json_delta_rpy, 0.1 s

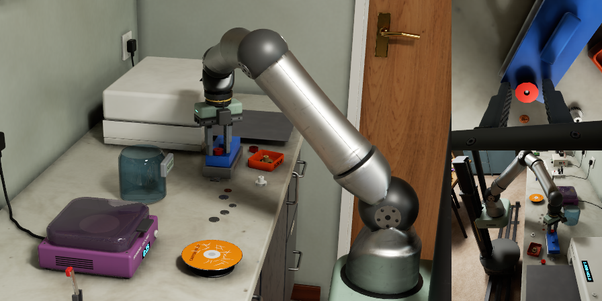R 457 -342 72, 0 0 -100, -82 -57 0, 35. Camera 77 1369 752, 19 -91 -36, -98 -21 1

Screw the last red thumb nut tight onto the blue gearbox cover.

{"arm": {"position": {"x": -1.4, "y": -4.3, "z": 9.1}, "rotation": {"roll": 0.0, "pitch": 0.0, "yaw": 8.3}}}
